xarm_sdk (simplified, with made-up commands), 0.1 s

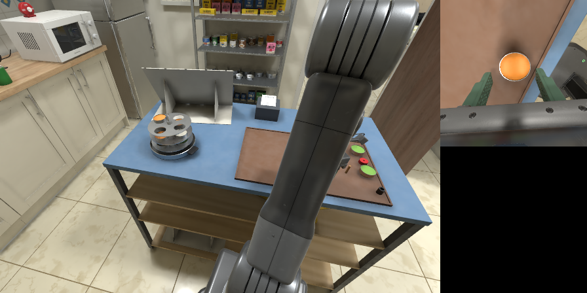R 497 -122 64, 0 0 -100, -83 -56 0, 66. Base. Camera -90 30 616, 70 28 -66, 37 -93 0
arm.set_servo_cartesian([496.6, -122.1, 64.0, -179.9, 0.2, -56.1])
arm.set_gripper_position(510)
base.move(0.0, 0.0, 0.0)

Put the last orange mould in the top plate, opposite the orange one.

arm.set_servo_cartesian([497.3, -127.9, 58.2, -180.0, -0.2, -56.1])
base.move(0.0, -0.1, 0.0)
